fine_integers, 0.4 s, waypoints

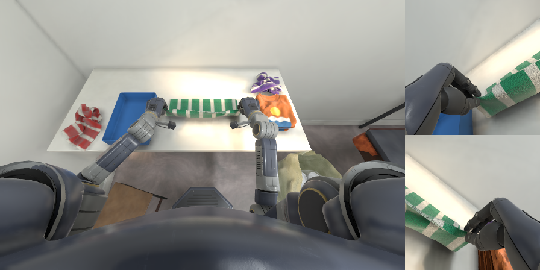R 540 -196 118, 49 3 -87, 87 7 49, 0, tips 13 39 125, 23 52 126, 4 55 127, -12 47 121, -27 49 109. L 538 192 118, 49 -4 -87, -87 6 -49, 0, tips 14 -40 125, 22 -52 126, 3 -53 127, -13 -47 121, -28 -49 109. Base. Head 0 62. Camera 97 1 666, 47 0 -88, 0 -100 0
53952,-19596,11821,18675,20099,5211,0,1345,3858,12527,2256,5237,12597,404,5455,12694,-1242,4730,12117,-2723,4917,10940,53776,19230,11767,-18747,20069,-5273,0,1410,-3971,12504,2249,-5212,12622,340,-5334,12662,-1283,-4698,12115,-2793,-4909,10931,0,0,0,-9,10808

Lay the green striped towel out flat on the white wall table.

46928,-19561,5778,19138,20108,4817,0,1727,6065,11679,2036,4057,12112,457,4601,12286,-1240,4767,12114,-2723,4941,10938,46813,19244,5766,-19159,20101,-4802,0,1652,-5924,11779,1952,-4003,12110,456,-4661,12318,-1283,-4692,12116,-2757,-4964,10927,-5,-2,0,-12,10806
